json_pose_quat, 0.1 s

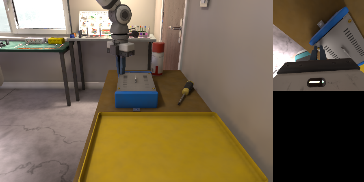R 444 495 72, 0 0 -100, 95 -32 0, 7. Camera 754 -218 332, -29 86 -41, 95 32 2
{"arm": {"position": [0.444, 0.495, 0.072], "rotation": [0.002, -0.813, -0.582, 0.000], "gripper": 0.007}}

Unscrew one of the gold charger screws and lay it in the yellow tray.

{"arm": {"position": [0.444, 0.496, 0.073], "rotation": [0.001, -0.672, -0.741, 0.000], "gripper": 0.000}}
